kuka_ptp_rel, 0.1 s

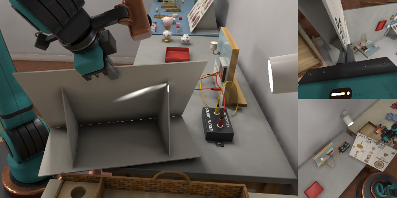R joints 42 -17 115 35 92 -51, 436 -164 263, 27 53 -81, -20 85 49, 3. Camera 551 -657 515, -6 84 -54, 100 7 0

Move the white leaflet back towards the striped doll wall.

PTP_REL {A1 -3.84, A2 0.40, A3 -0.35, A4 -1.16, A5 1.69, A6 -2.63}
GRIP(0.0)
